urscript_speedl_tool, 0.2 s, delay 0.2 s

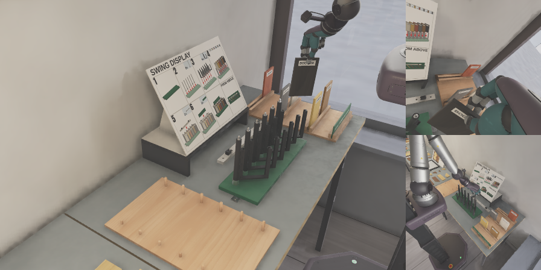R 358 445 1205, -6 100 4, -19 -5 98, 3, tips 15 39 124, 23 56 125, 6 56 124, -10 42 56, -22 42 51. Base. Camera 773, 1 53 85, 100 -1 0

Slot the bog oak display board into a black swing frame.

speedl(in_tool([0.024, -0.004, 0.050, 0.00, 0.00, 0.00]), a=5)
rq_move(255)
set_thumb([0.000, 0.000, 0.000])
set_index([0.000, 0.000, 0.000])
set_middle([0.000, 0.000, 0.000])
set_ring([0.000, 0.000, 0.000])
set_little([0.000, 0.000, 0.000])
set_base([0.000, 0.000, 0.00])
